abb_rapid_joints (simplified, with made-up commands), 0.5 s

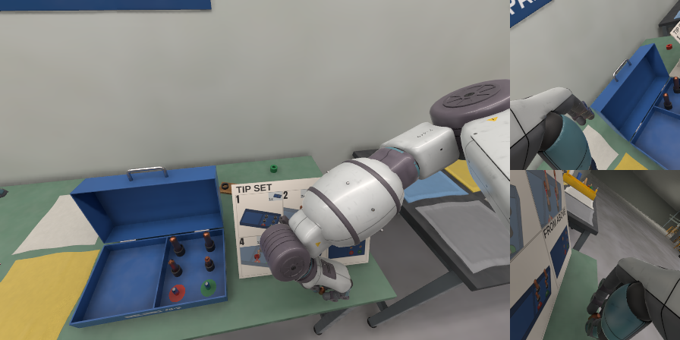R joints 115 38 -130 139 -97 97 31, 341 -227 52, -4 -4 -100, -31 -95 5, 6, tips 22 44 153, 30 71 154, 5 69 154. L joints 80 110 -52 125 108 -52 -10, 487 496 357, 1 1 -100, -90 44 -1, 119, tips 22 14 152, 30 -130 154, 6 -130 154. Torso joints 480. Base. Head -10 42. Camera 199 -15 649, 73 -13 -67, -17 -98 0
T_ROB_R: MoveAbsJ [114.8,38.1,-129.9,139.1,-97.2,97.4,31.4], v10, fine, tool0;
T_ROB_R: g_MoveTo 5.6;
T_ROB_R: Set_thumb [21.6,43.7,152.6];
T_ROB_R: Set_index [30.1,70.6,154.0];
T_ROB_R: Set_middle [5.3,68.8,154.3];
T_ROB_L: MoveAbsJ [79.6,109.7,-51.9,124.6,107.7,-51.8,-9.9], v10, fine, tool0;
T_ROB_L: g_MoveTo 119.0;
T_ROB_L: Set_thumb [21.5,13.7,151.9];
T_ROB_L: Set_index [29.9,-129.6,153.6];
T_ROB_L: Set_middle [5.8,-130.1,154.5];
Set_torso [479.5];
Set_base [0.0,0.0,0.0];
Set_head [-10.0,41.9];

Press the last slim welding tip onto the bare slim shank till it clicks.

T_ROB_R: MoveAbsJ [118.8,35.7,-126.1,140.9,-90.8,98.5,31.7], v100, fine, tool0;
T_ROB_R: g_MoveTo 0.0;
T_ROB_R: Set_thumb [21.8,49.8,150.7];
T_ROB_R: Set_index [29.8,66.7,152.6];
T_ROB_R: Set_middle [5.8,65.3,152.5];
T_ROB_L: MoveAbsJ [79.6,109.7,-51.9,124.6,107.7,-51.8,-10.0], v10, fine, tool0;
